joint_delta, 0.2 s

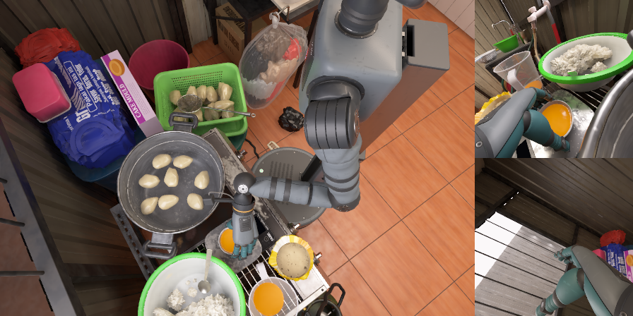R joints 48 46 -23 138 29 -62 142, 468 -84 1340, 50 86 15, 87 -48 -10, 96, tips 15 -12 123, 21 106 124, 4 106 125, -13 107 122, -28 104 102. L joints -28 12 6 114 149 92 -58, 222 391 798, 23 20 -95, 45 -89 -8, 81, tips 15 2 126, 21 -93 126, 4 -94 126, -13 -91 122, -27 -92 108. Torso joints 806. Camera 183 470 1750, 7 -34 -94, -98 -20 -1

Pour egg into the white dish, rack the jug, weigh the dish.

R500500500499500500500500 L500500499500499501500485t500494501i500507501m500501500r500500500l500500500
